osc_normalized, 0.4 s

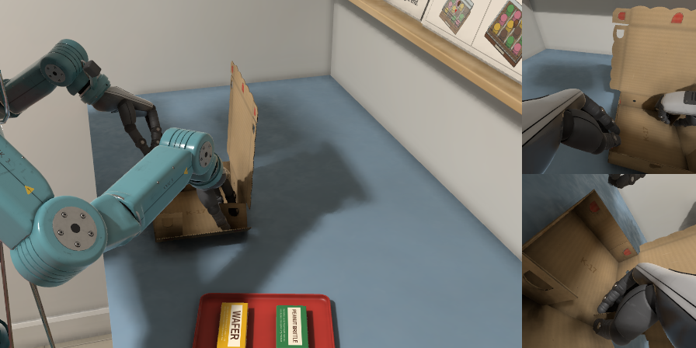R 506 -71 814, 27 -11 -96, 36 93 0, 8, tips 14 25 123, 20 45 122, 4 50 124. L 392 74 903, 17 -62 -76, -87 -46 18, 0, tips 15 -41 124, 21 -54 126, 4 -52 125. Base. Camera 291 -1071 1475, 24 84 -48, 96 -27 0

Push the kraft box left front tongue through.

[0.015, 0.024, 0.060, 0.000, -0.014, 0.001, 0.79, 0.007, 0.047, -0.005, 0.000, 0.000, 0.000, 0.000, 0.000, 0.000, -0.002, 0.002, 0.000, 0.000, 0.000, 0.000, 1.00, 0.023, -0.185, -0.096, -0.013, 0.113, -0.061, 0.006, 0.053, -0.031, 0.000, 0.000, 0.000]
